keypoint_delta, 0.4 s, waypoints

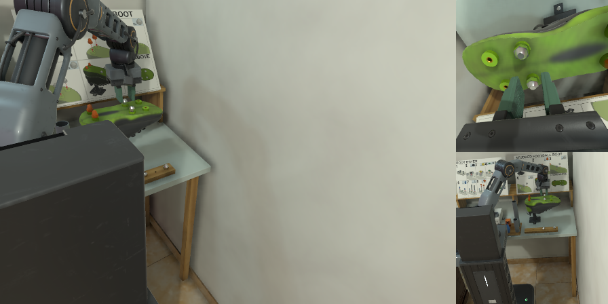R -277 459 920, 1 100 0, -83 1 -56, 28. Base. Camera 689, 8 57 82, 99 -14 0

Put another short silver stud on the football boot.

R532487449471501520528500480 B500500500
